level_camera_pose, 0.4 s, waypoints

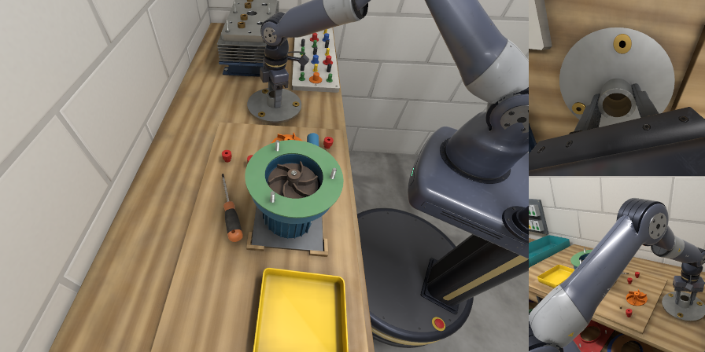R 32 564 774, 0 100 0, 29 0 -96, 49. Base. Camera 596, 0 78 62, 100 0 0
R508641444500600500529500404049 B500500500

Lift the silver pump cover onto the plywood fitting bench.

R508640443499600500529500404039
